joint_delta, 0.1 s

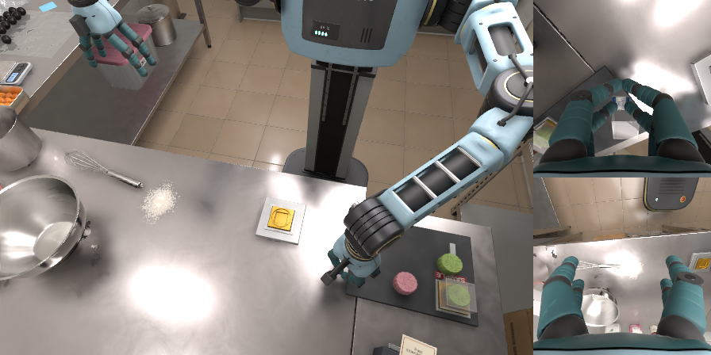R joints 19 116 -5 105 118 -97 -78, 360 -447 1168, 0 0 -100, 0 100 0, 112, tips 19 -66 131, 19 66 131, -19 66 131, -19 -66 131. L joints 88 22 -103 64 -86 77 -81, 579 137 916, 1 0 -100, -54 -84 0, 0, tips 19 7 130, 19 -6 131, -19 -14 130, -19 11 130. Torso joints 728. Base. Camera 788 69 1574, -48 -22 -85, -32 95 -7

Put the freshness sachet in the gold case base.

R499500501500500500500500 L510449504530501509699500t500498499i500503498m500502499r500498500 B500500500
